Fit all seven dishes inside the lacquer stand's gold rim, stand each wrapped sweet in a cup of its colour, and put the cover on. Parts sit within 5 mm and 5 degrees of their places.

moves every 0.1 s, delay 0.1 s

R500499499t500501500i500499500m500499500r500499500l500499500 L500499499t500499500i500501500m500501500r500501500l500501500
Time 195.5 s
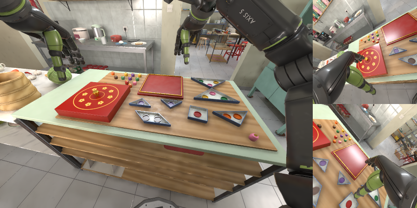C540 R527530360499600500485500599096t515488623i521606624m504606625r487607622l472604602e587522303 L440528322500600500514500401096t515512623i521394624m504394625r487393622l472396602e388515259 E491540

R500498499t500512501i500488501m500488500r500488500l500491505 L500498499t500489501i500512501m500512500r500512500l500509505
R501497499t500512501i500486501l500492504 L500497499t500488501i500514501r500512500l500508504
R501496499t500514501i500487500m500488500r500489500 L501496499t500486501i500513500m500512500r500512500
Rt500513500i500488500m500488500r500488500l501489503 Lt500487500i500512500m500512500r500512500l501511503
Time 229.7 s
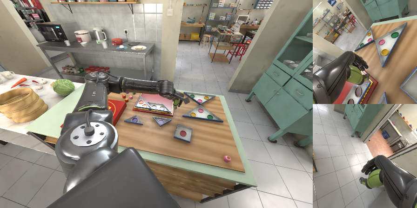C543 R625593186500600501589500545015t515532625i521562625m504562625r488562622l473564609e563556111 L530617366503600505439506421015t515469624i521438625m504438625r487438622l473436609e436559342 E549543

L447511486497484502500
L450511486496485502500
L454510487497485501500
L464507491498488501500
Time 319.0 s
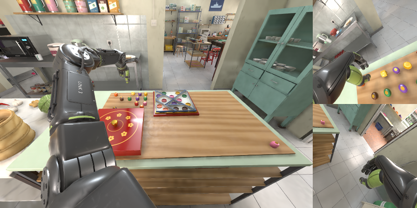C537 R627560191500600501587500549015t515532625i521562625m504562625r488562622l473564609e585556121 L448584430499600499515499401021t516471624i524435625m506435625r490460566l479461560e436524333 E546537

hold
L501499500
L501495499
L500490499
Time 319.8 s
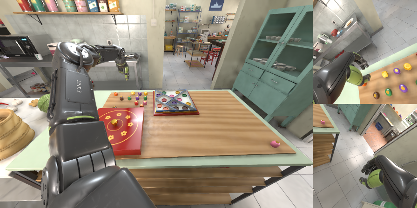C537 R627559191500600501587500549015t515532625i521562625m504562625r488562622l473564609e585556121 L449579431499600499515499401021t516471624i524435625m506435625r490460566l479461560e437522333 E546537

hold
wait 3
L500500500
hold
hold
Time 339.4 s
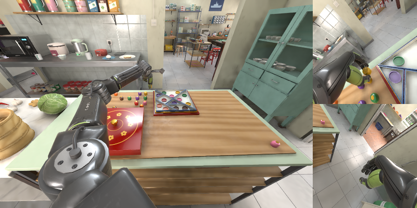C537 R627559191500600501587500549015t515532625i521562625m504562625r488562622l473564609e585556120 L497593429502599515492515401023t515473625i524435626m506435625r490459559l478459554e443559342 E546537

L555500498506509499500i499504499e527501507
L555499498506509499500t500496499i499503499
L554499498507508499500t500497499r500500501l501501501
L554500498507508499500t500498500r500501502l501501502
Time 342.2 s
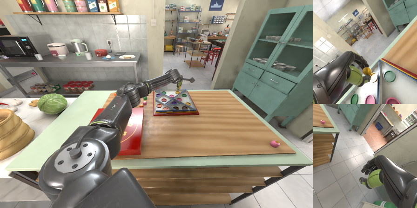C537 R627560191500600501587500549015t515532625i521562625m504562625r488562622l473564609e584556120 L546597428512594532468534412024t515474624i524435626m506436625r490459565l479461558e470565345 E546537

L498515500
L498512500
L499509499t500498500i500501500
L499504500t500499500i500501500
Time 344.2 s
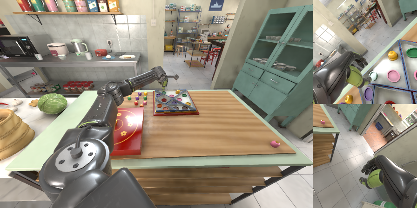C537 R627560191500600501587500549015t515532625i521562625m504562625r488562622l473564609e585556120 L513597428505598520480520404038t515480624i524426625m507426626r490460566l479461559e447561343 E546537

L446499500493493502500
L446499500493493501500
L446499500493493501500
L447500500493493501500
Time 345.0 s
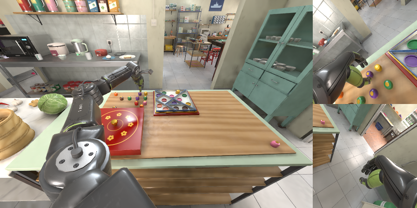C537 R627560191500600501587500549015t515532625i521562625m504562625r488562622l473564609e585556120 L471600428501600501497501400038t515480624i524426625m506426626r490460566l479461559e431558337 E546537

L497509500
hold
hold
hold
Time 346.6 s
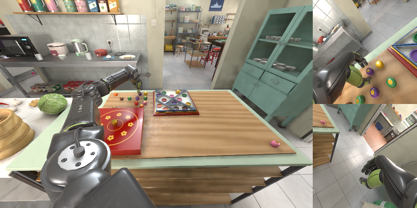C537 R627560191500600501587500549015t515532625i521562625m504562625r488562622l473564609e585556121 L470606429501600500498500400036t515479624i524427625m506428626r490460566l479461559e432560338 E546537

L501514501t500495500i500504501m500506500
L500508500t500496500i500504501m500504500
Lt500497500i500505500
Lt500495499i499503499m500504499r500500499
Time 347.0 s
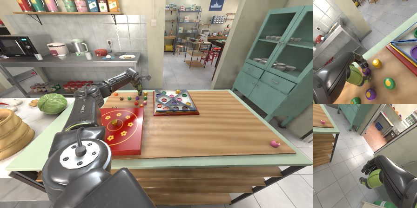C537 R627560191500600501587500549015t515532625i521562625m504562625r488562622l473564609e585556120 L470610429501600500498500400025t515473625i524433626m506434626r490460566l479461559e432561338 E546537

Lt501492498i499503499m500505498r500500497l500500497
Lt500495499i500501500m500503499
Li500502499m500504499r500500497
L500498499r500500497l501499498
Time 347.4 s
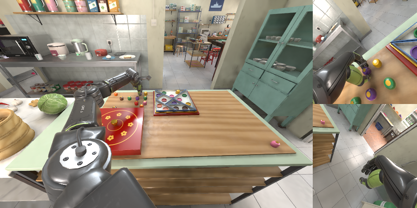C537 R627560191500600501587500549015t515532625i521562625m504562625r488562622l473564609e585556120 L470610429501600500498500400023t515472624i524434625m507435626r490460563l479461557e432561338 E546537

L501492499m500503499r500499498
L503484499501500499500i500501500l500499498
L511474497503502499500r499499499l500500499
L521467494505505500500
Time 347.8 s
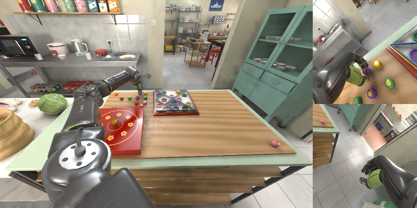C537 R627560191500600501587500549015t515532625i521562625m504562625r488562622l473564609e585556120 L472604429502600502497502400023t515472624i524434625m507435626r490459561l479460555e431559337 E546537

L533468490508508500500
L541475487510510500500t500497499
L546486485511512499500i500501500l500500501e496498498
L547495485512512498500r500500501e498499499
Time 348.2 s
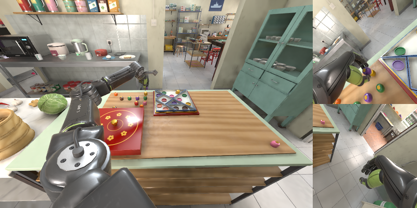C537 R627560191500600501587500549015t515532625i521562625m504562625r488562622l473564609e585556121 L488593424503599516483516403023t515473624i524434625m507435625r490459561l478460555e430558337 E546537

L544500486512512498500t500496499
L541501487510511498500t500495499
L531501490507508498500r500499499l501500499
L520500493505505498500
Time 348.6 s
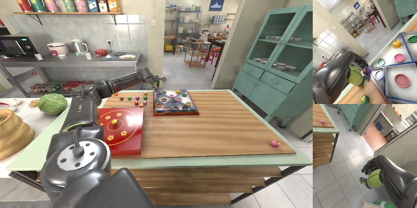C537 R627560191500600501587500549015t515532625i521562625m504562625r488562622l473564609e585556121 L505593419509595530469531410023t515472624i524434625m507435625r490459561l478460555e431559337 E546537

L510499496
L503499499501501499500r500500499
hold
hold
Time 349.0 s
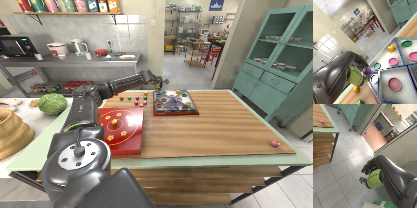C537 R627560191500600501587500549015t515532625i521562625m504562625r488562622l473564609e585556121 L508593419511594532468534412023t515472624i524434625m507435625r490459560l479460554e431560337 E546537

hold
hold
hold
L499500500
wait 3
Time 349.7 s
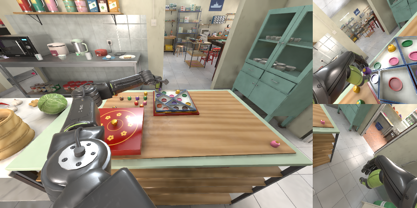C537 R627560191500600501587500549015t515532625i521562625m504562625r488562622l473564609e585556121 L507593419511594532468534412023t515472624i524434625m507435625r490459560l479460554e431560337 E546537

L499503499500503500500
L497507498500505500500
L497512497500505500500
L498515498500504500500
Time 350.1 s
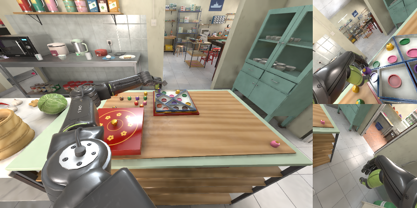C537 R627560191500600501587500549015t515532625i521562625m504562625r488562622l473564609e585556121 L507597418513594531463534414023t515472624i524434625m507435625r490459560l479460554e429560336 E546537

L499516499
L499515500
L500513500
L501509500t500497500
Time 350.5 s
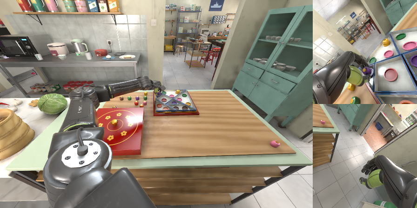C537 R627560191500600501587500549015t515532625i521562625m504562625r488562622l473564609e585556121 L506603418514594531461534414023t515472624i524434625m507435625r490459560l479460554e429561336 E546537

L501504501t500499500m500501500
Lt500501500i500499500m500499500
L500500501t500503500i500496500m500496500
Lt500503500i500496500
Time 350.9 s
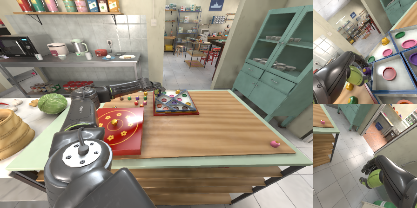C537 R627560191500600501587500549015t515532625i521562625m504562625r488562622l473564609e585556121 L506604418514594531461534414026t515474624i524433625m507433626r490459560l479460554e429562336 E546537

Lt500503500
hold
L500499500t500505500i500497500m500495500r500500501l500500501
L499493501499499500500t500506500r500500502l500501502
L495485503498497501500t500506500l500502503
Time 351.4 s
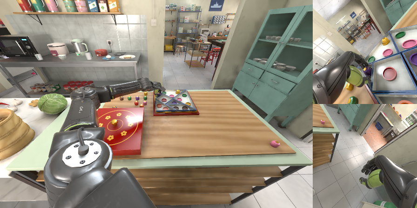C537 R627560191500600501587500549015t515532625i521562625m504562625r488562622l473564609e585556121 L506604418513594531462534414034t515477624i524428625m507428626r490459561l479460555e429561336 E546537

L484481508495493502500t500502500r500500502
L473482514491488503500t499500500r500500502l500500502
L464489518486484504500r500500502l501500502
L460496520484482504500t500499500r500500502
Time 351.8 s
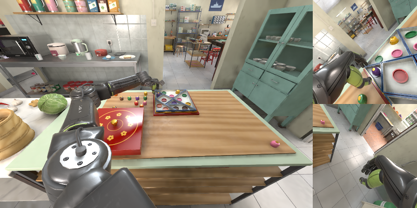C537 R627560191500600501587500549015t515532625i521562625m504562625r488562622l473564609e585556121 L498597422507597522473523407039t515481624i524427625m507426626r490459563l478461558e431559338 E546537

L462504518485482503500l500500501e517494509
L467509515488485502500r500501501e516497507
L478512510492490501500r500501501e513501506
L489514505496495501500
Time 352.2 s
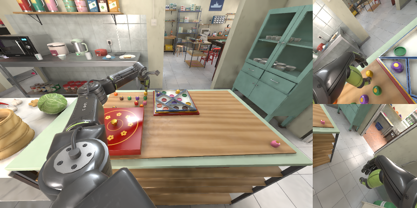C537 R627560191500600501587500549015t515532625i521562625m504562625r488562622l473564609e585556120 L482600429501600502495502400038t515480624i524427625m507426626r490460565l478462559e438559340 E546537

L497509501
hold
L500499500
hold
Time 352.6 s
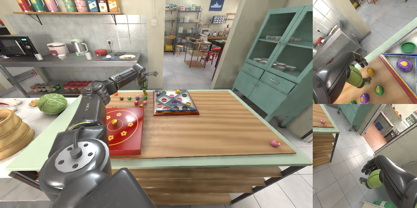C537 R627560191500600501587500549015t515532625i521562625m504562625r488562622l473564609e585556120 L480604430500600500498500400038t515480624i524427625m507426626r490460566l478461559e439559341 E546537

hold
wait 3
L501499499
hold
hold
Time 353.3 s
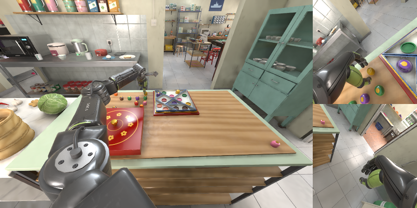C537 R627560191500600501587500549015t515532625i521562625m504562625r488562622l473564609e585556120 L481603429500600500497500400038t515480624i524427625m507426626r490460566l478461559e439559341 E546537

hold
L502505501500500499500
L504510501t500495500i500505500m500506500
L504513500500500499500
L502513500i500505500m500506500
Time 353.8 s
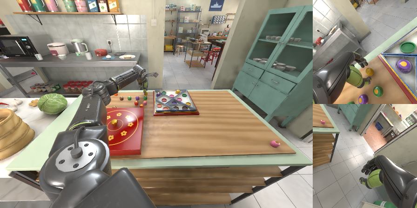C537 R627560191500600501587500549015t515532625i521562625m504562625r488562622l473564609e585556120 L482606430501600500498500400033t515478624i524430625m507429626r490460566l478461559e439560341 E546537

L501508500t500496500i500504500m500504500
hold
Lt500498500m500502499
Lt501493498i499503499m499505498r500499498l501499499
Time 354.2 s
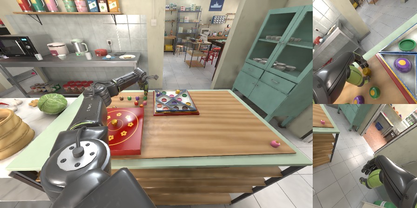C537 R627559191500600501587500549015t515532625i521562625m504562625r488562622l473564609e585556120 L482610430501600500498500400025t515474624i524434625m507434626r490460566l478461559e439561341 E546537

Lr500500497l501499497
Lt500496499m500503499r500500497
L500498500t500494499i500503499m500504499r500500497l501500497
L500491499i500504499r500500497
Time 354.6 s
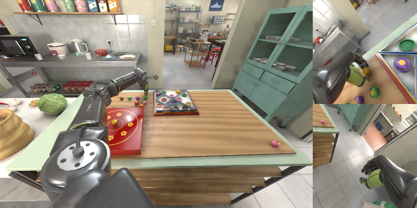C537 R627560191500600501587500549015t515532625i521562625m504562625r488562622l473564609e585556120 L482610430501600500498500400023t515473624i523435625m506435625r490460563l479461557e439561341 E546537

L503481498t500493499r500500497l500500498
L514471493500499500500r500500497l500500498
L527465487i499502500l500499498
L539471481t500494499r500499498
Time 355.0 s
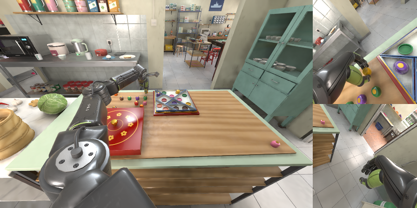C537 R627559191500600501587500549015t515532625i521562625m504562625r488562622l473564609e585556120 L486601428501600500498500400022t515473624i524436625m506435625r490460559l479460554e441558341 E546537

L547481477500499500500t499495499m500503499l500499499
L552490475t499496499r499498500e521496507
L553496475t499497499i500501499m500502499l500500501e523497506
L552499475500499501500i500501500m500502500r500500502e527498506
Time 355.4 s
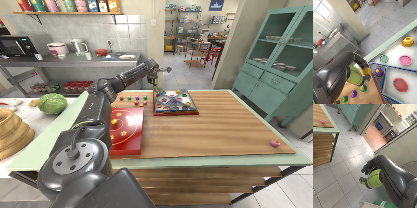C537 R627560191500600501587500549015t515532625i521562625m504562625r488562622l473564609e585556121 L506593418501600500499500400023t515473624i523436625m506435625r490458558l478459553e448557344 E546537

L552500474t500498500m500501500r500501502l500501502
L553499474499499500500t500495499m500502499
L552499474m500503499
L552499475t500496499i500502499
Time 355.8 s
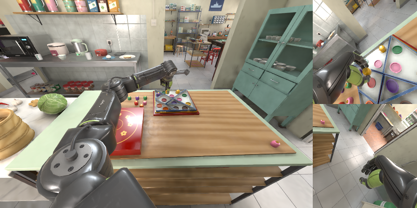C537 R627559191500600501587500549015t515532625i521562625m504562625r488562622l473564609e585556121 L528593407500600500501500400023t514473624i523435625m506435625r490459560l478460555e463557346 E546537

L551499475500499500500
L549499475t500497500r500500501l501500501
L546499477500499500500i500501500e541497495
L535499483t501495499e533495495
